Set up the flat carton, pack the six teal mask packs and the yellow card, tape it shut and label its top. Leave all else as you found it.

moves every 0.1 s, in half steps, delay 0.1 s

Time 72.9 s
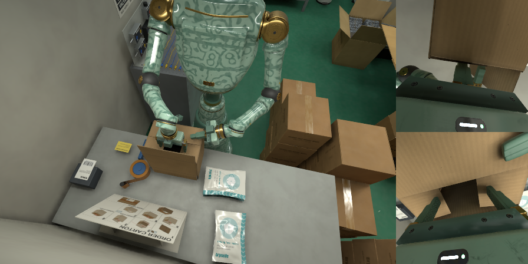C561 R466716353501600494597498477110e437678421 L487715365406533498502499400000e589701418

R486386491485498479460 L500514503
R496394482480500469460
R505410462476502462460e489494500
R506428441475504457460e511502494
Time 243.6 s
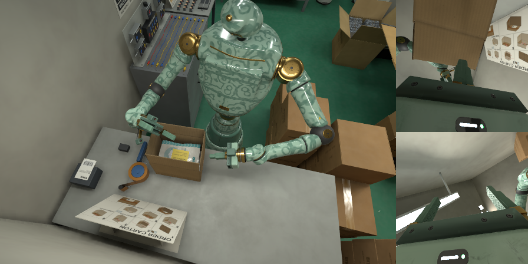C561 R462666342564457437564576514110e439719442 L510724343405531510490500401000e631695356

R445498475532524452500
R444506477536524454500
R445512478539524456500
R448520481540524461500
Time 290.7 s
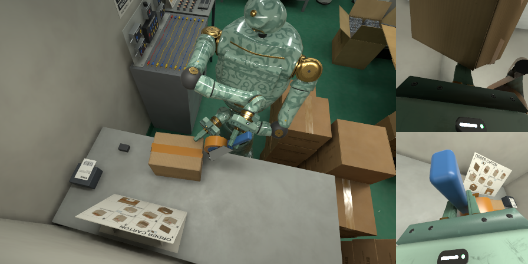C561 R533701345455547424417446516022e490657404 L491737372424513436564500423000e600730382

R492508500479538462500e514512494 L501506499
R492508497478538463500 L506488500
R490510496476540464500 L527482502
R493512496476540464500 L551484506
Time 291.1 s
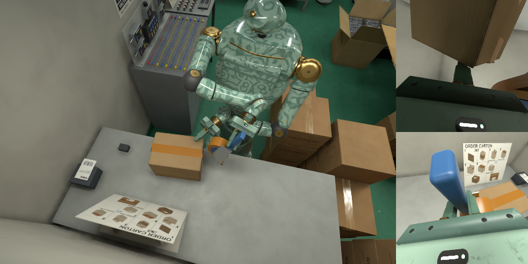C561 R531703344448550431415476547022e493659403 L493735372424516437564500423000e602730381

R497512497475538466500 L566490505e557506489
R496514496473538464500 L566492505e558502488
R492516491473538464500 L564492505e558502491
R492518491473538464500 L566494502e561500493
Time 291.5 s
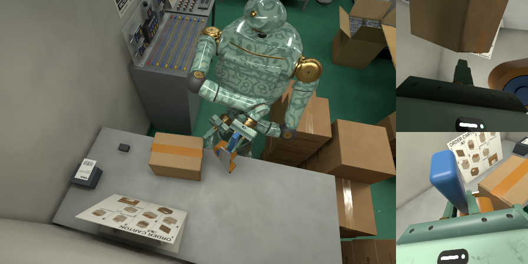C561 R530706343443551436427505568022e495660402 L505733373424517437564500423000e611731380

R494518491472538466500 L579500489e578494488
R494518491472538466500 L592508474e596482481
R496520490471538464500 L598512465e605472478
R494522489471538464500 L598512465e606462483
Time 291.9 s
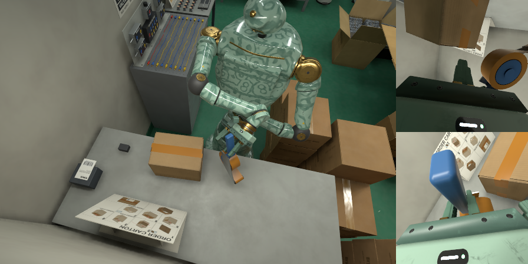C561 R528710340440554441454537581022e497663401 L522734369424517437564500423000e627729377

R493524490471538464500 L598512465e606454485
R494524491471538464500 L598512463e605446490
R496524490471538464500 L595504454e598438491
R496524490469538466500 L590496446e592428491
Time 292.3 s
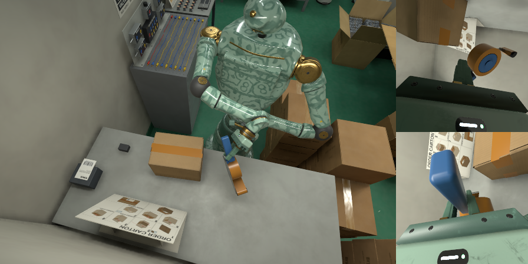C561 R527716338438558446490562578022e499667401 L542736362424517437564500423000e649720374

R496526490469538466500 L587490440499500501500e585420495
R496528490468536464500 L585490438e579416501
R496528490468536464500 L587490440e572416508
R496530493468538464500 L584490440e564420513
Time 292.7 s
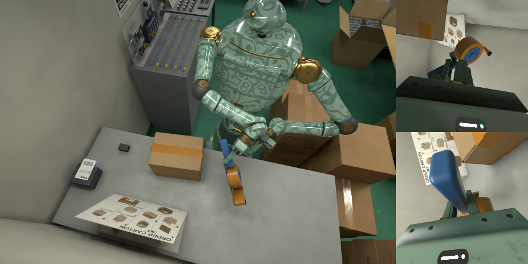C561 R526722335439561450527576559022e501671401 L561735349424517437564500423000e668704373

R496530493471538464500 L563486435e544436510
R496530493471538464500 L540480430e524452504
R494530491468538464500 L529478430e514462500
R496532493468538464500 L529478430
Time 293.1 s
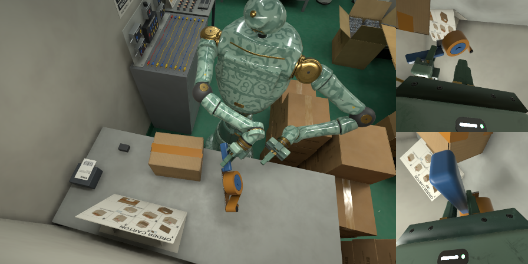C561 R525729333441566454560574530022e501676401 L573732335424517437564500423000e678690374

R497532494471538464500 L529478430
R499532493471538464500 L526480435499498501500
R499534493471538464500 L516488459
R497532494472538463500 L506494486
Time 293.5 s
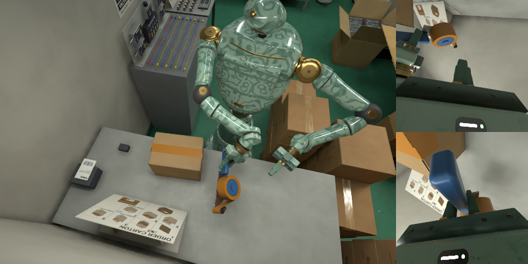C561 R524737331445571456580559495022e501682402 L578728321425517436564500424000e680684375

R499532496472540463500
R499534496472540463500
R499536496472540463500
R497534494475540463500
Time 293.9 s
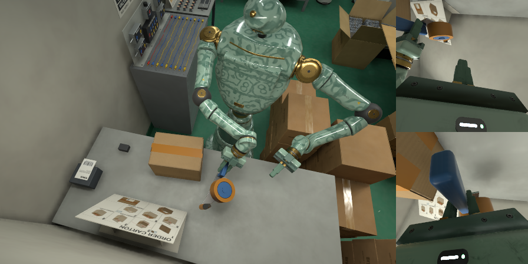C561 R524744330452577457586532461022e501687404 L579728320425517436565500424000e680683375

R496534493475540463500
R497532494478538466500
R500518497486524477500
hold
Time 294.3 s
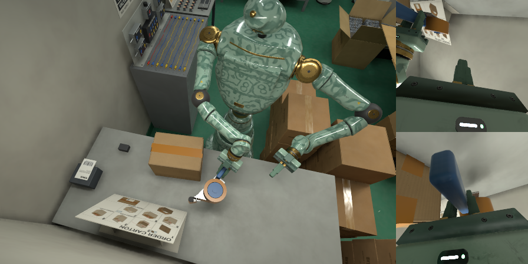C561 R523752329460582459575503434022e500692406 L579728320425517436565500424000e680683375

R501496501
R500498503496500501500
R499498501496500501500
hold
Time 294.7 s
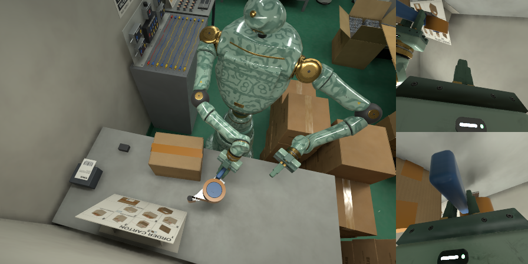C561 R523752329462582458575501433022e499693406 L579728320425516436565500424000e680683375

hold
hold
R503494503
R503492503496500501500
hold
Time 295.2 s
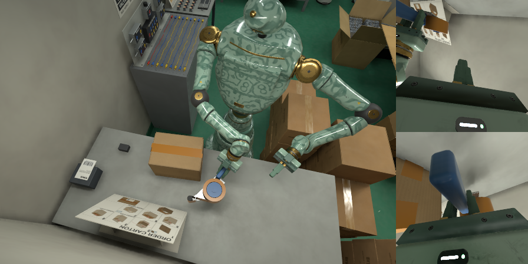C561 R524752329462582457575500434022e498693406 L579728320425516436565500424000e680683375

L500498503
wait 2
B500500503
B500500512
B501500525
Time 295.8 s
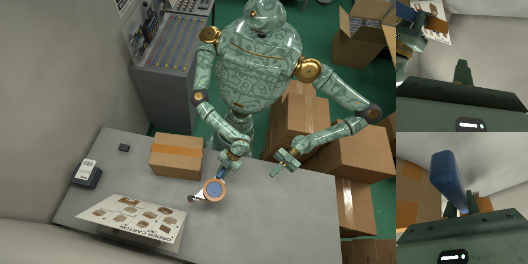C561 R524752329462582457575500434022e498693406 L579728320425517436565500424000e680683375

L501498501 B502500538
B502500549
B502500559
B503500568
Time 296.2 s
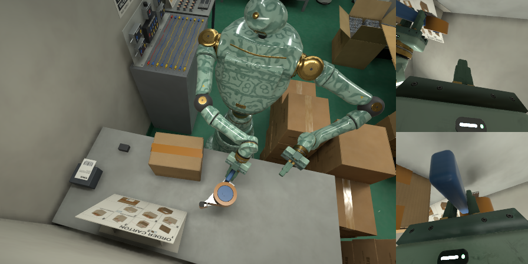C561 R537752324466582453581500442022e504693398 L593728321432517429572500431000e688683386

B504500575
B504501578
B503501578
B503500577
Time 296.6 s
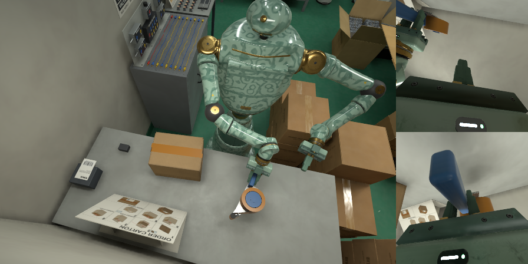C561 R565752318477582447592500460022e518693384 L621728327448517416585500447000e700683411

B503500573
B503500566
B502500558
B502500548
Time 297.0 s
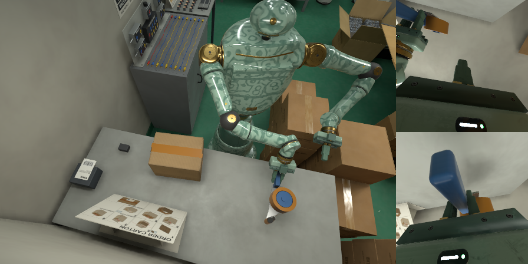C561 R595752319488582444598500480022e534693373 L647728340467516407594500467000e707683438

B502500535
B501500522
hold
hold
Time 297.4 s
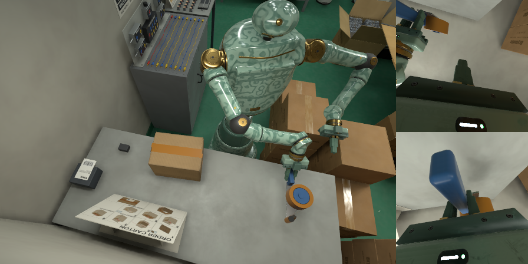C561 R610752322494582443600500491022e543693369 L659728348477516404597500477000e708683452

R496500501 B500500500
R480522500497498500500
R463544500
R451556498499498499500
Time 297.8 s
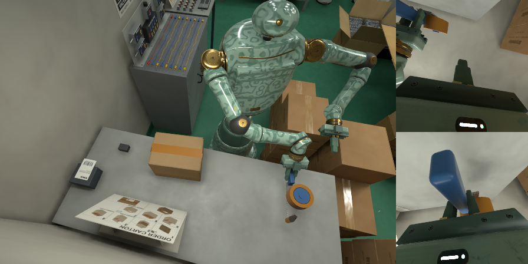C561 R609754322495582442600500492022e542694369 L659728348478516404597500478000e708683453

R451556498499498499500
R452556497499498499500
R456556498497496500500
R467550498497498500500
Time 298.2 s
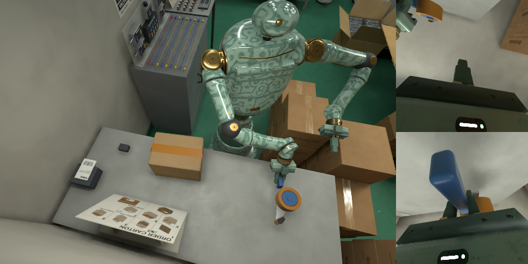C561 R599766322497582443600500494022e533700368 L659728348478517404597500477000e708683453

R482544501e496514507
R490542501
R494538500
R496530501
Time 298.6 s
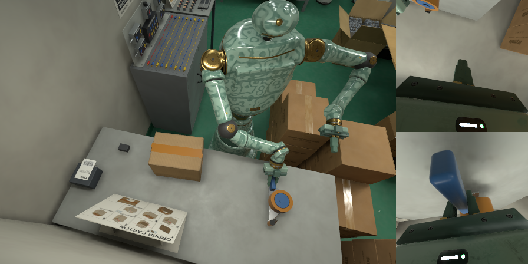C561 R594778321497582443600500495022e531705371 L659728348478516404597500478000e708683453

R499520501
R499514501
R500508500
hold
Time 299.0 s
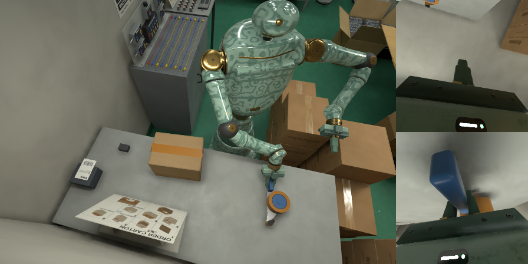C561 R593783321497582443600500495022e532707372 L659728348478517404597500478000e708683453

hold
hold
R500498500
R500502500500500500522
hold
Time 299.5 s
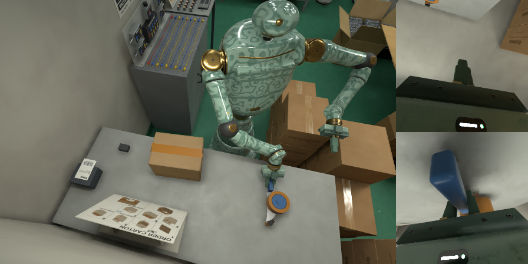C561 R593784321497582443600500495022e533707372 L659728348478516404597500477000e708683453

hold
hold
R499500501500500500512
R500496503
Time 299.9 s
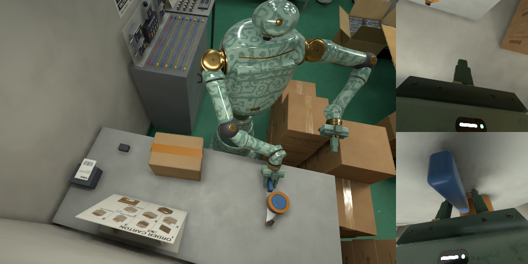C561 R593784321497582443600500495044e533707372 L659728348478516404597500478000e708683453

R499488507
R500472517
R501454530
R502440540e473480481
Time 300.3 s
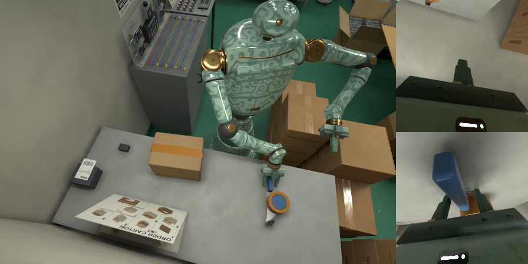C561 R593781323497582443600500495056e531707371 L659728348478516404597500477000e708683453

R500434542503498500474e472476480
R480442528516484502500e448468473
R460452511531468503500
R448454504538458499500
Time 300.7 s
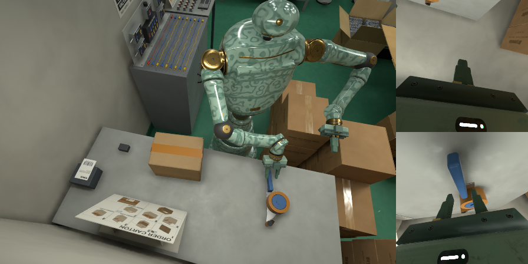C561 R592769331500584446600500500030e523702367 L659728349478516404597500477000e708683453

R446450505537454495500
R448444509534452489500
R448440512530450485500
R446434511524450479500
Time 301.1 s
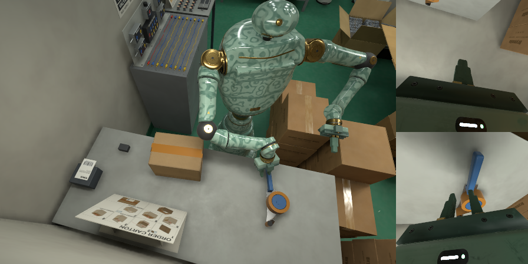C561 R581759332516595471595493531030e503693363 L659728348478516404597500477000e708683453

R442430509517450475500
R439424507510452470500
R438422502500454466500
R435422497490456462500
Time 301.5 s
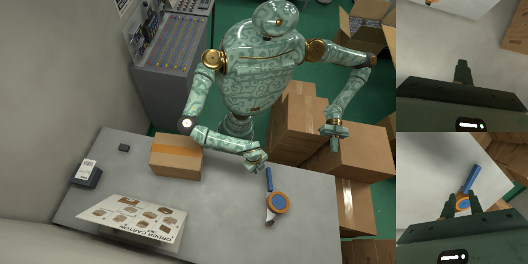C561 R568742334542591494572471562030e478687369 L659728348478516404597500477000e708683453

R431424490482460462500
R425426478471468464500
R421430471459474467500
R417438467452482474500
